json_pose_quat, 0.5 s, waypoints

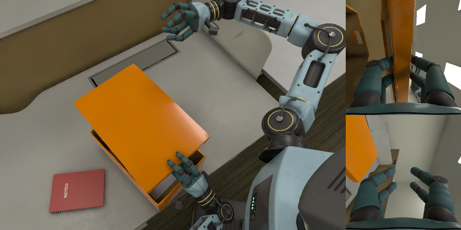R 428 -491 493, 80 60 0, 0 0 100, 29, tips 19 -23 131, 19 22 131, -19 23 131, -19 -23 131. L 350 -154 284, 75 -55 37, -29 23 93, 0, tips 18 9 127, 19 -6 126, -19 -6 127, -19 9 128. Camera 310 71 995, 9 -47 -88, -98 -18 0
{"right": {"position": [0.428, -0.491, 0.493], "rotation": [0.315, 0.314, 0.633, 0.634], "gripper": 0.029, "thumb": [0.019, -0.023, 0.131], "index": [0.019, 0.022, 0.131], "middle": [-0.019, 0.023, 0.131], "ring": [-0.019, -0.023, 0.131]}, "left": {"position": [0.350, -0.154, 0.284], "rotation": [0.739, 0.499, 0.258, 0.371], "gripper": 0.000, "thumb": [0.018, 0.009, 0.127], "index": [0.019, -0.006, 0.126], "middle": [-0.019, -0.006, 0.127], "ring": [-0.019, 0.009, 0.128]}}

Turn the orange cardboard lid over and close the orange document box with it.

{"right": {"index": [0.019, 0.023, 0.131], "ring": [-0.019, -0.023, 0.130]}, "left": {"position": [0.352, -0.142, 0.285], "rotation": [0.731, 0.478, 0.275, 0.401], "thumb": [0.019, -0.011, 0.115], "index": [0.019, 0.019, 0.109], "middle": [-0.019, 0.014, 0.116], "ring": [-0.019, -0.025, 0.101]}}
